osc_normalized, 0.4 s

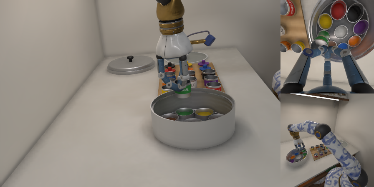R 552 272 102, -5 -7 -100, 49 87 -8, 0, tips 0 -9 147, 4 4 145, -5 4 144. Base. Camera 547 1025 388, 13 -92 -37, -99 -10 -10

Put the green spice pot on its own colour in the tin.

[-0.002, -0.003, -0.298, 0.000, 0.000, 0.000, 0.93, 0.000, 0.000, 0.000, 0.007, -0.005, 0.003, -0.006, 0.002, 0.003, 0.000, 0.000, 0.000]
